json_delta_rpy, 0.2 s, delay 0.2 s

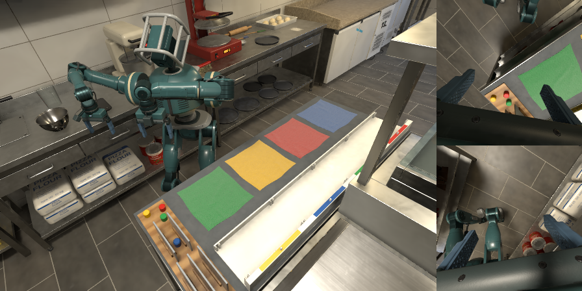R 309 -321 185, 0 0 -100, 0 -100 0, 110. L 412 41 263, 0 0 -100, 0 100 0, 110. Base. Camera 1146 491 876, -73 -19 -65, -18 98 -9

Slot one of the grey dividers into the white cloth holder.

{"base": {"forward": 39.9, "left": -26.2, "turn_left": 0.0}}
